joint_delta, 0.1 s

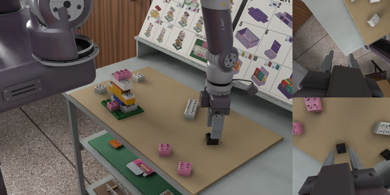R joints 12 55 34 77 1 15 -156, 443 -268 56, 0 0 -100, 59 81 0, 48. L joints 32 15 72 72 0 20 -78, 340 363 132, 0 0 -100, -71 -70 0, 48. Torso joints 829. Base. Camera -222 -811 639, 53 68 -50, 79 -62 -1

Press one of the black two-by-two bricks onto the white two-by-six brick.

R499500500500500500501500 B500500500
